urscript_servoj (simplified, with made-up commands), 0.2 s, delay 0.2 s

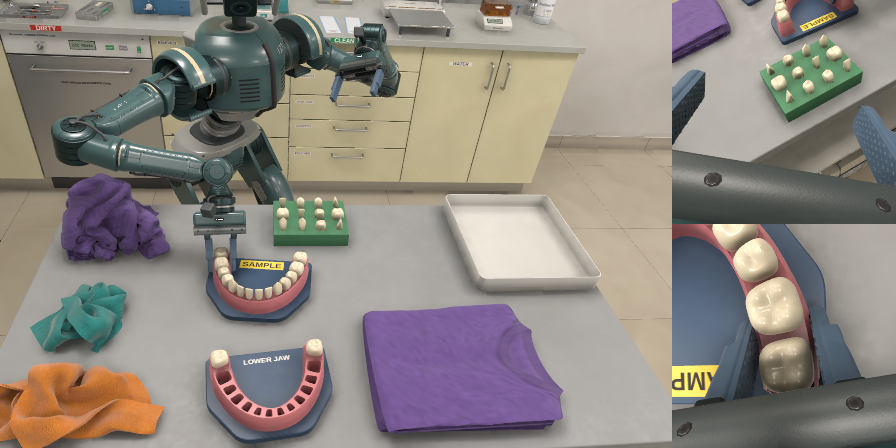R joints 76 84 -87 124 -130 79 88, 421 -433 42, 39 -36 -84, -67 -74 0, 37. L joints 52 46 -21 136 -92 72 -17, 371 72 276, 36 -82 -44, -90 -18 -40, 110. Torso joints 320. Base. Camera 1113 -985 870, -45 64 -62, 77 63 8
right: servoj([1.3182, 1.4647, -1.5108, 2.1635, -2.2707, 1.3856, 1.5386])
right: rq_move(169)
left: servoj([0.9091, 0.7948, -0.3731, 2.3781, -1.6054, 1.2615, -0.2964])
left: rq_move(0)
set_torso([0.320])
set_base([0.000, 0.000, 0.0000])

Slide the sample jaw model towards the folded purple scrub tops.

right: servoj([1.3328, 1.2375, -1.5019, 2.0932, -2.2786, 1.4863, 1.6065])
right: rq_move(252)
left: servoj([0.8915, 0.8007, -0.3688, 2.3795, -1.6063, 1.2536, -0.3077])
set_torso([0.323])
set_base([0.000, 0.000, -0.0005])
